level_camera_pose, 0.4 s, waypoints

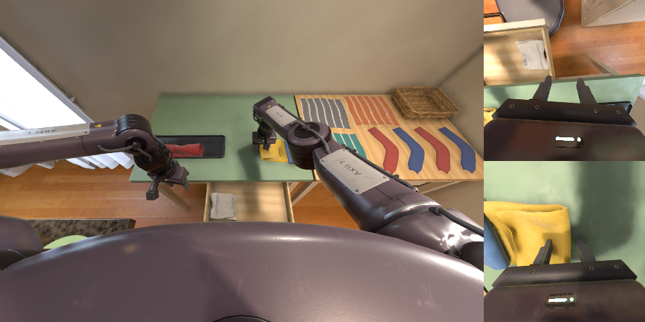R 108 713 478, 1 100 0, -100 1 -7, 48. L -236 573 222, 0 100 0, -99 0 17, 50. Base. Head 0 60. Camera 1506, 0 87 49, 100 0 0
R527678370501600500400501493048 L441643306500600500401500517050 B500500500 E500500

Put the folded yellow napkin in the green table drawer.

R529679369501600500400501493033 L441643305500600500401500517050 E500499
